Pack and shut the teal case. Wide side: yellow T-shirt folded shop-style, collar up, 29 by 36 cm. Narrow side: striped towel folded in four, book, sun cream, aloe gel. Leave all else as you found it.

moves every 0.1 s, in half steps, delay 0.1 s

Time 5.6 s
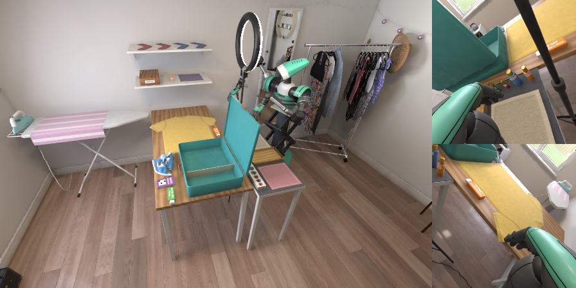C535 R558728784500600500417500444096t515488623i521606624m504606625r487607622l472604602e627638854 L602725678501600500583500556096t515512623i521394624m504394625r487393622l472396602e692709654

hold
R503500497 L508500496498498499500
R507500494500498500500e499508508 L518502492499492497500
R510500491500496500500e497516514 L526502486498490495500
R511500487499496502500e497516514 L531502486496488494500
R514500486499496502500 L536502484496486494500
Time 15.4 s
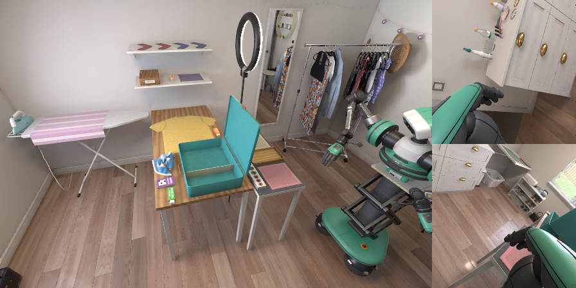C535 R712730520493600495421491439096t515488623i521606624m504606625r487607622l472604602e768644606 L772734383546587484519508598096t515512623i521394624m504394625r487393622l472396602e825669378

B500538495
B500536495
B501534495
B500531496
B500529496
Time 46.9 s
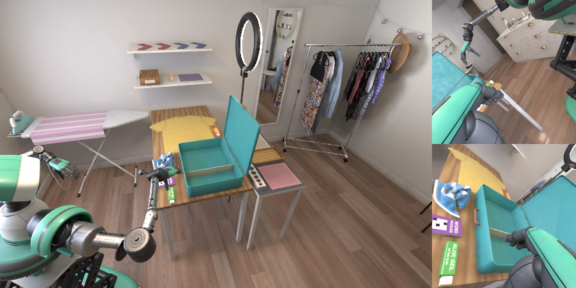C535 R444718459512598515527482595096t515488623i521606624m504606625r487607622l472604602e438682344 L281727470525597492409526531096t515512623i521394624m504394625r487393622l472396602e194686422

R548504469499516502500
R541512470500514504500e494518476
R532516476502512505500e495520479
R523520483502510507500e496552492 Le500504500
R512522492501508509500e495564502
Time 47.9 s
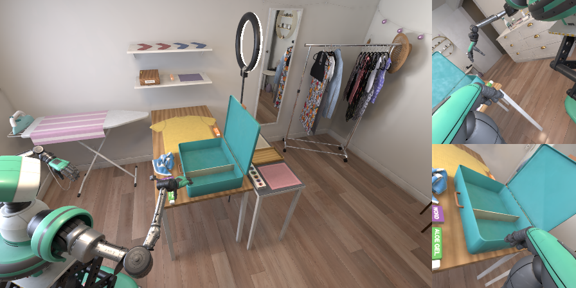C535 R456727451504599515544485588096t515488623i521606624m504606625r487607622l472604602e436701339 L281727470524597492409526531096t515512623i521394624m504394625r487393622l472396602e194686422

R456506543502492505500e498532544
R452500544503490503500e498526544
R448498547502488501500e498520546
R446492548502486501500e498512551
R447488546501486498500e499508549
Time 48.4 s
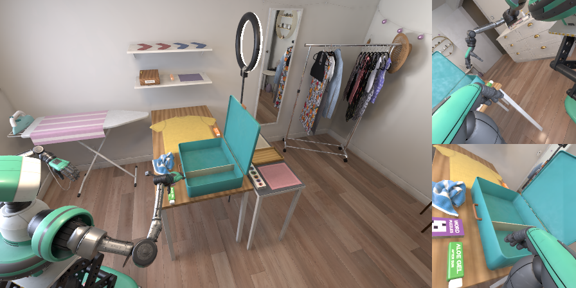C535 R442729464498599516536486592096t515488623i521606624m504606625r487607622l472604602e436710352 L281727470524597492409526531096t515512623i521394624m504394625r487393622l472396602e194686422

R448486542501486496500e498504546
R449484539501486496500e497500544
R453482534501488496500e498496540
R458482531502490494500e499494536
R464484527502490494500e497496531
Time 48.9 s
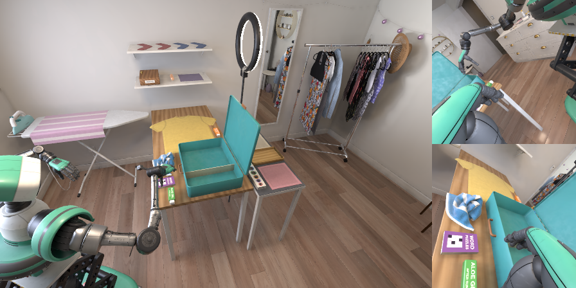C535 R428725475499599516524484596096t515488623i521606624m504606625r487607622l472604602e435710365 L281727470524597492409526531096t515512623i521394624m504394625r487393622l472396602e194686422

R469484520500492496500e497492526
R475486516500494496500e499490521
R481490512501496496500e499494515
R486494508501496498500e499498508
hold
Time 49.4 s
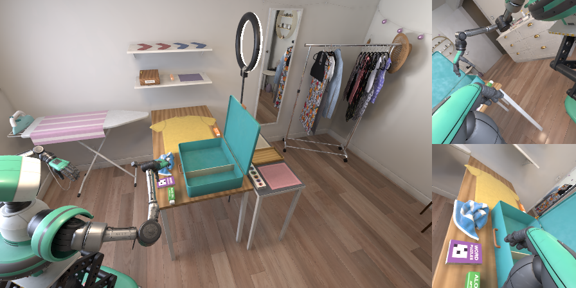C535 R420722481503599517516483597096t515488623i521606624m504606625r487607622l472604602e434709372 L281727470524597492409526531096t515512623i521394624m504394625r487393622l472396602e194686422

hold
hold
R500498500
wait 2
R500498500 L500498500
Re501506503 Le500510500
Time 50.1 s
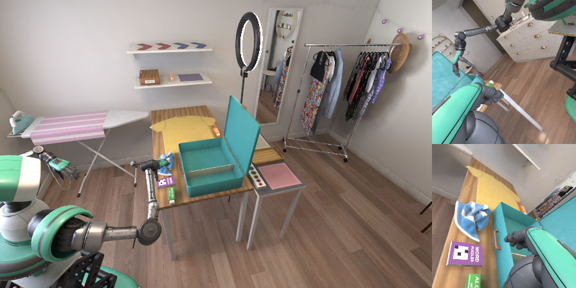C535 R420721482503599517515483597096t515488623i521606624m504606625r487607622l472604602e434708373 L281727470524597492409526531096t515512623i521394624m504394625r487393622l472396602e194686422

Re502512505 Le499518502
R500498500e504518508 Le499522502
R500494500e505518508 L500496500e499524502
Re507522511 Le499530502
Re506526513 Le500536504
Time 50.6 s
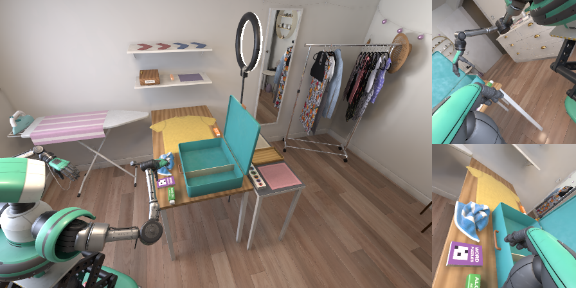C535 R420721482503599517515483597096t515488623i521606624m504606625r487607622l472604602e435712374 L281727470524597492409526531096t515512623i521394624m504394625r487393622l472396602e194690422

Re507528515 Le500538504
R498496499e506530517 L500496500e502540505
Re508532520 Le502544507
Re506534524 Le503546510
Re506534524 Le504546512
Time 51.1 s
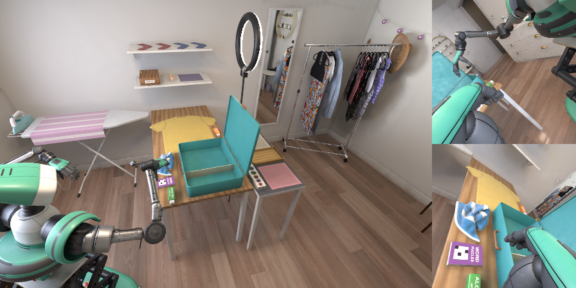C535 R419721482503599517515483597096t515488623i521606624m504606625r487607622l472604602e437719379 L281727470525597492409526531096t515512623i521394624m504394625r487393622l472396602e195701423

Re506532524 Le504542512
R501498498e505532526 L499500497e504542512
Re505534527 Le503542514
Re505532527 Le504542517
Re505530527 Le506540517
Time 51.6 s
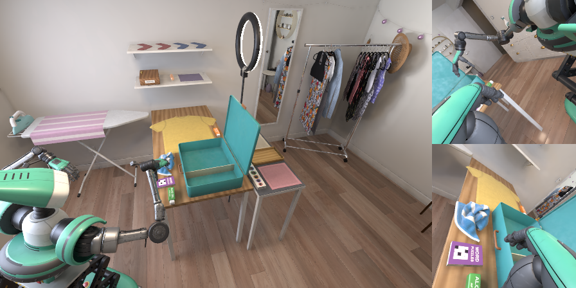C535 R420721482503599517515483597096t515488623i521606624m504606625r487607622l472604602e438728386 L281727470525597492409526531096t515512623i521394624m504394625r487393622l472396602e196713426

Re504530529 Le506538517
Re504530529 L500500500e508538520
R500500500e504530529 Le507540522
R500502500e503528531 L500500500e509540522
Re503528533 Le509538522
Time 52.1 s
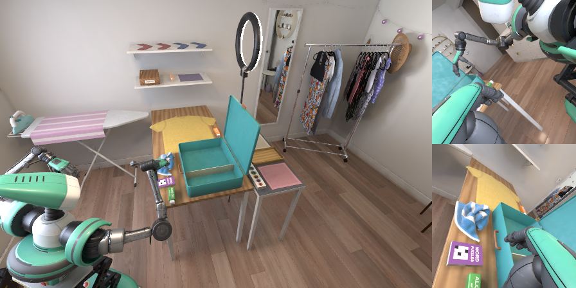C535 R420721482503599517515483597096t515488623i521606624m504606625r487607622l472604602e439736394 L281727470525597492409526531096t515512623i521394624m504394625r487393622l472396602e197724431

Re503524531 Le509534522
Re502518522 L500502500e506526517
R500500500 Le505516510
hold
hold
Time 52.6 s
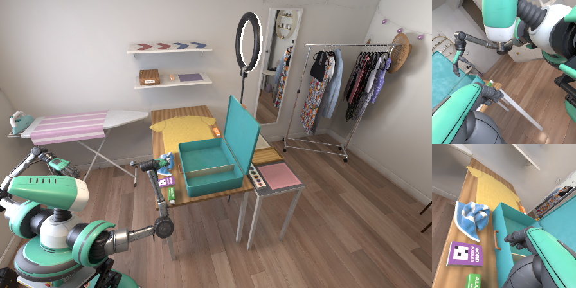C535 R420721482503599517515483597096t515488623i521606624m504606625r487607622l472604602e440742401 L281727470525597492409526531096t515512623i521394624m504394625r487393622l472396602e199733436

hold
hold
R500504500
hold
hold
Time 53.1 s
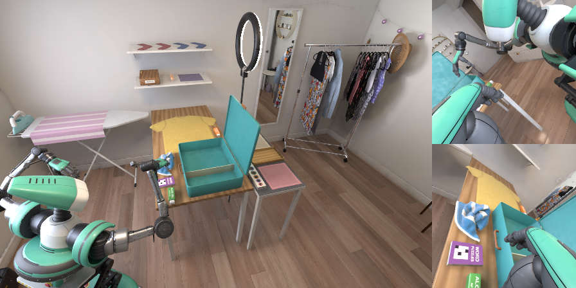C535 R420721482503599517515483597096t515488623i521606624m504606625r487607622l472604602e440742401 L281727470525597492409526531096t515512623i521394624m504394625r487393622l472396602e199733436

L502500505499494502500
L508498514499486502500
L512496519499482502500
L513494522499478502500
L513494522499476502500
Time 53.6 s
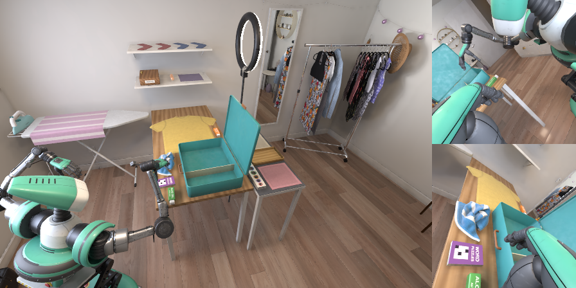C535 R420721482503599517515483597096t515488623i521606624m504606625r487607622l472604602e440742401 L283726473524597494405525521096t515512623i521394624m504394625r487393622l472396602e200732437

L514494525499474502500
L516492527499472504500
L517492530499470504500
L519492530499468502500
L518492532499466502500
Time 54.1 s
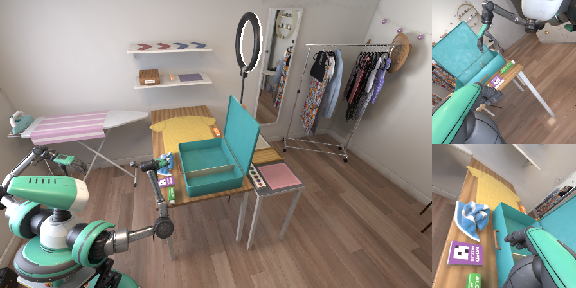C535 R420721482503599517515483597096t515488623i521606624m504606625r487607622l472604602e440742401 L287724481522598498403522495096t515512623i521394624m504394625r487393622l472396602e201730439

L520492533499466504500
L520492533499464504500
L519492535499464504500
L521490536499464504500
L521490536499464504500
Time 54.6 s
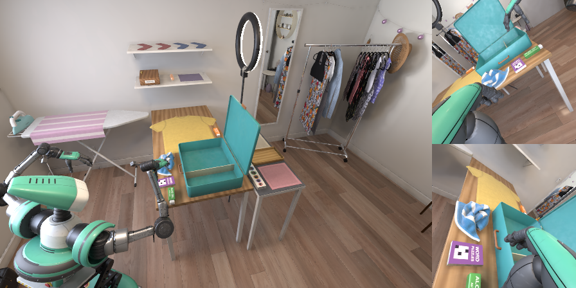C535 R420721482503599517515483597096t515488623i521606624m504606625r487607622l472604602e440742401 L292722491518598503409518463096t515512623i521394624m504394625r487393622l472396602e203727443

L521490536499464504500
L522490534499464504500
L522492534500464504500
L519492535500464504500
L519490535499466504500
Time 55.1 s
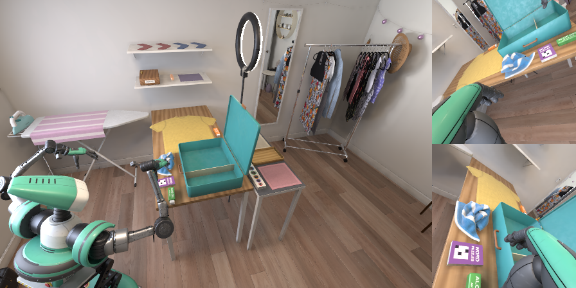C535 R420721482503599517515483597096t515488623i521606624m504606625r487607622l472604602e440742401 L298720501512599507426514434096t515512623i521394624m504394625r487393622l472396602e209722451

L518492532499468504500
L519492530499468504500
L517492528499470502500e529472519
L517492528499472502500e527470514
L514494525500474504500e528476517
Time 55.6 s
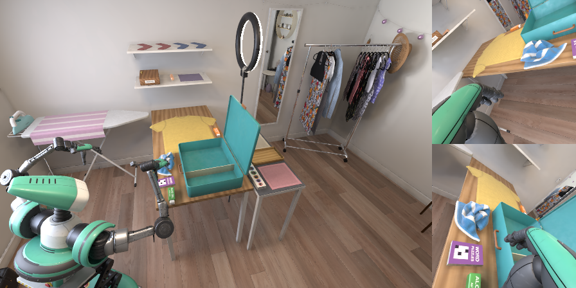C535 R420722482503599517515483597096t515488623i521606624m504606625r487607622l472604602e440742401 L302718509507599508449511415096t515512623i521394624m504394625r487393622l472396602e216715458

L513494522500476504500e528480517
L512494519499480502500
L512494519499482502500
L506496513499488502500
hold
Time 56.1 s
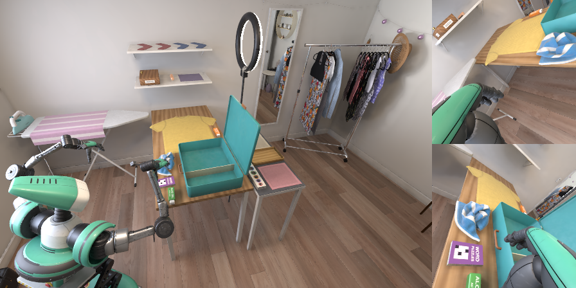C535 R420721482503599517515483597096t515488623i521606624m504606625r487607622l472604602e440743401 L306716515503600508467509406096t515512623i521394624m504394625r487393622l472396602e224709462

hold
L501500498
hold
hold
B502503498
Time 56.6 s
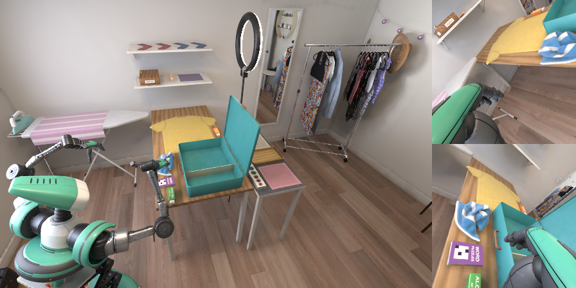C535 R420721482503599517515483597096t515488623i521606624m504606625r487607622l472604602e440743401 L306716516503600508468509406096t515512623i521394624m504394625r487393622l472396602e225709462

B504506496
B507510493
B509513491
B512516488
B514520485
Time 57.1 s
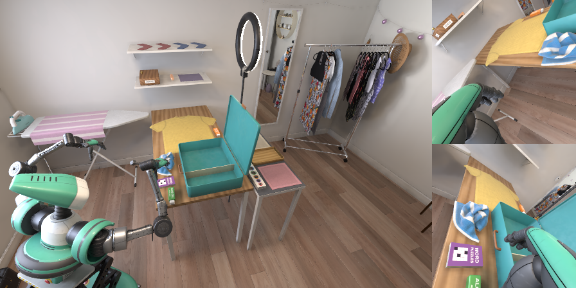C535 R419721484503599517518483597096t515488623i521606624m504606625r487607622l472604602e438743403 L306716520503600508465509407096t515512623i521394624m504394625r487393622l472396602e224709468

B517523483
B519526481
B521529479
B523532476
B526534474
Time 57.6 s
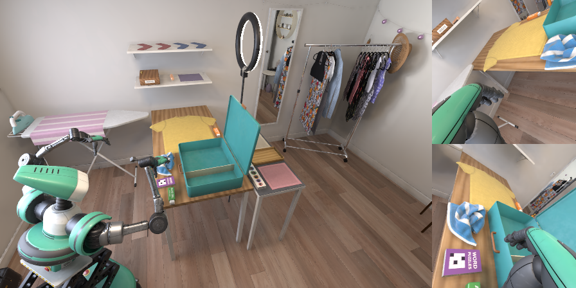C535 R418721490504599517525483595096t515488623i521606624m504606625r487607622l472604602e431743407 L308716534503600508459509409096t515512623i521394624m504394625r487393622l472396602e222709487

B528537473
B530540471
B531542469
B532544468
B534546466
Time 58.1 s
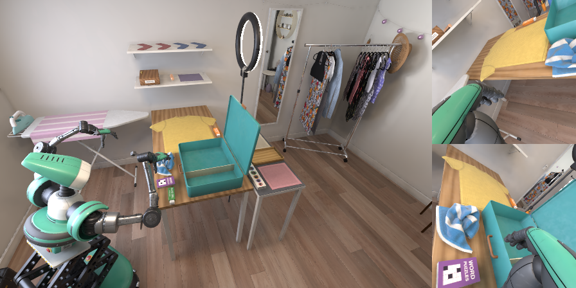C535 R416721500506599516535483592096t515488623i521606624m504606625r487607622l472604602e421743416 L312716556504600507449509414096t515512623i521394624m504394625r487393622l472396602e222709517

B536547465
B537548464
B538550463
B539552462
B540552461
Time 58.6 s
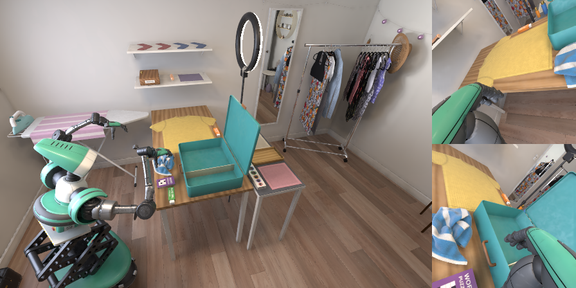C535 R417721512508599515547483586096t515488623i521606624m504606625r487607622l472604602e410743428 L321716582505600507438509422096t515512623i521394624m504394625r487393622l472396602e226709556

B540553460
B540553460
B540553460
B541553461
B541554461
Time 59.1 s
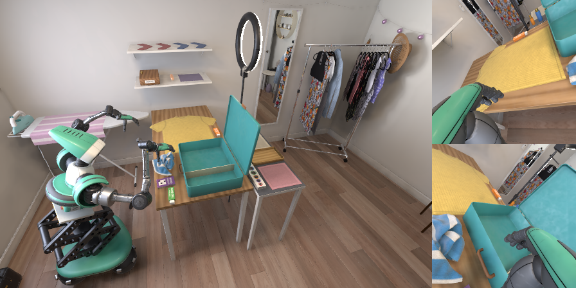C535 R419721525510599514560483578096t515488623i521606624m504606625r487607622l472604602e399743443 L335716609506600506427509433096t515512623i521394624m504394625r487393622l472396602e237709597

B540553461
B539552461
B539551462
B538550462
B537549463
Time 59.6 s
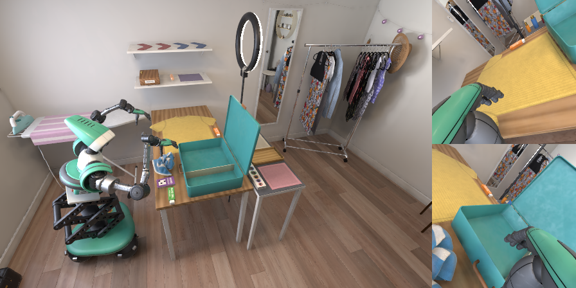C535 R423721538512599512571483569096t515488623i521606624m504606625r487607622l472604602e391743460 L352716634507600505417509444096t515512623i521394624m504394625r487393622l472396602e253709636

B536548465
B534546466
B532544467
B531542469
B530540471
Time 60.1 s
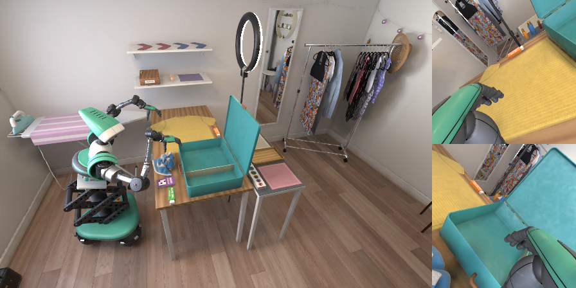C535 R427721549514599510579483559096t515488623i521606624m504606625r487607622l472604602e386743476 L370716653508600504411508456096t515512623i521394624m504394625r487393622l472396602e273709669

B528537473
B526535474
B523532476
B521529479
B519526481
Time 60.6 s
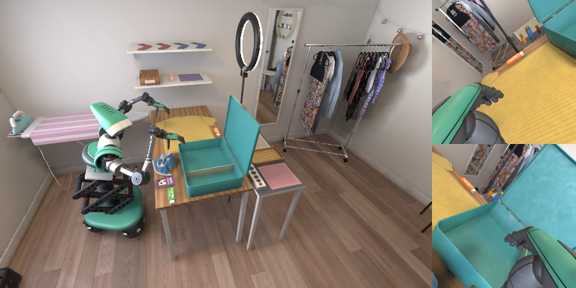C535 R432721556515599509585483550096t515488623i521606624m504606625r487607622l472604602e384743488 L386716666508600503407508465096t515512623i521394624m504394625r487393622l472396602e291709692

B517523483
B515520485
B512517488
B509513490
B507510493
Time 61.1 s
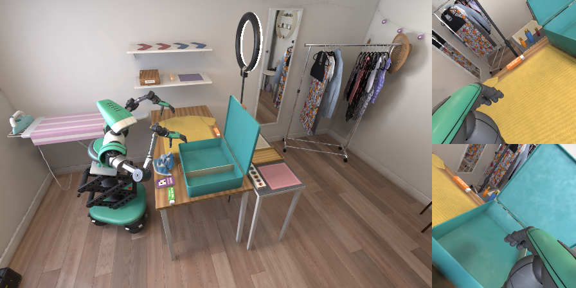C535 R436722561515599508587483546096t515488623i521606624m504606625r487607622l472604602e383743496 L395716672508600503405508470096t515512623i521394624m504394625r487393622l472396602e303709705

B505506496
B502503498
hold
hold
hold
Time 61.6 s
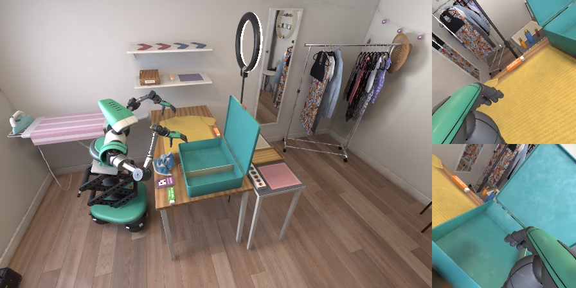C535 R436721561515599508588483544096t515488623i521606624m504606625r487607622l472604602e383743498 L397716673508600503405508471096t515512623i521394624m504394625r487393622l472396602e306709708

hold
hold
Re491484484
Re480468467
Re472456460
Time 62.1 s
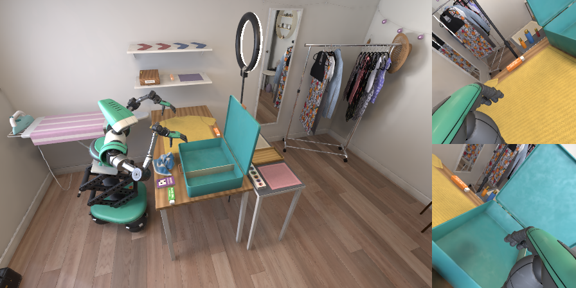C535 R436722561515599507588483545096t515488623i521606624m504606625r487607622l472604602e382741496 L397716673508600503405508471096t515512623i521394624m504394625r487393622l472396602e306709708

Re473456464
Re473460469
R499500502e477464476
Re476464478
Re477466481
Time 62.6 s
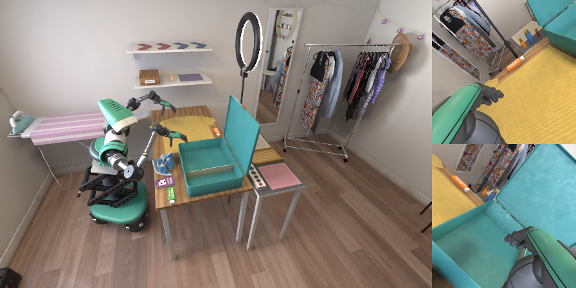C535 R436722561515599507588483545096t515488623i521606624m504606625r487607622l472604602e375730488 L397716673508600503405509471096t515512623i521394624m504394625r487393622l472396602e306709708

Re478466483
Re480470486 Le498498499
Re480470490
Re480472490
Re481470493
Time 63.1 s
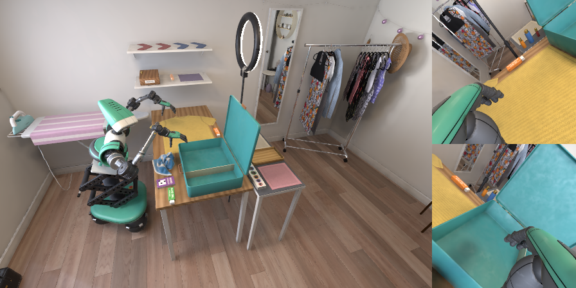C535 R436721561515599507588483545096t515488623i521606624m504606625r487607622l472604602e369722484 L397716673508600503405508471096t515512623i521394624m504394625r487393622l472396602e306709708

Re481474493
Re481470495
R499500502e481472495
Re480470497
Re481470499
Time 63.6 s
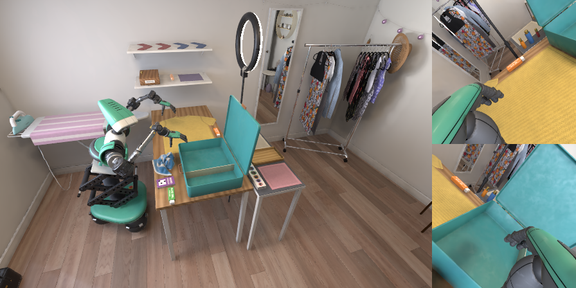C535 R436721561515599507588483544096t515488623i521606624m504606625r487607622l472604602e364713482 L397716673508600503405509471096t515512623i521394624m504394625r487393622l472396602e306708708

R500498500502500501500
hold
hold
hold
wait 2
Le487482495
